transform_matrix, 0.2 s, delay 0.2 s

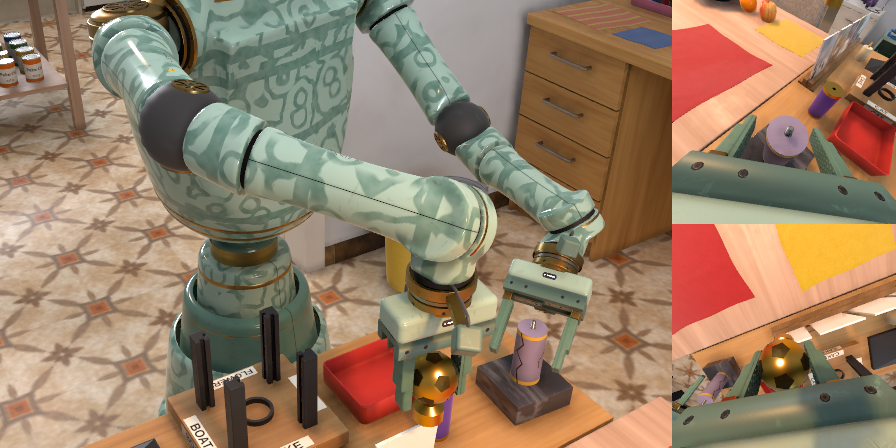R 625 -301 206, 0 0 -100, -42 -91 0, 54. L 609 -45 88, 20 -80 -57, -97 -25 1, 75. Base. Camera 986 -872 816, -56 64 -52, 75 66 1
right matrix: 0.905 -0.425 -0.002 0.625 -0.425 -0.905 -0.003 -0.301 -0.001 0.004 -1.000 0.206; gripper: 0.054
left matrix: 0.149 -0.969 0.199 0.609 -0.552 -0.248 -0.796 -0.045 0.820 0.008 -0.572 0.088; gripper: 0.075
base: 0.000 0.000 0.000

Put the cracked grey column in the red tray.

right matrix: 0.905 -0.425 -0.003 0.625 -0.425 -0.905 -0.003 -0.301 -0.001 0.004 -1.000 0.206; gripper: 0.044
left matrix: 0.149 -0.969 0.200 0.610 -0.552 -0.249 -0.796 -0.045 0.820 0.008 -0.572 0.087; gripper: 0.033
